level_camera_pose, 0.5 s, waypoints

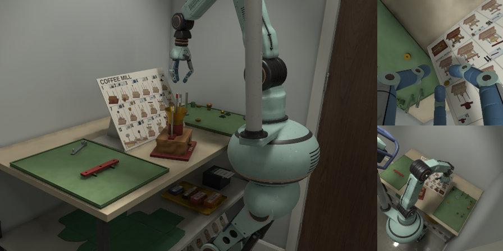R -25 330 1641, -2 100 -1, -98 -2 18, 32, tips 0 -25 146, 20 12 147, -21 12 146. Base. Camera 563, 2 32 95, 100 -6 0
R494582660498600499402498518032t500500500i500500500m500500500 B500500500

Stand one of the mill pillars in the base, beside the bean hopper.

R494594709500600500402500519032t500501500i501500500
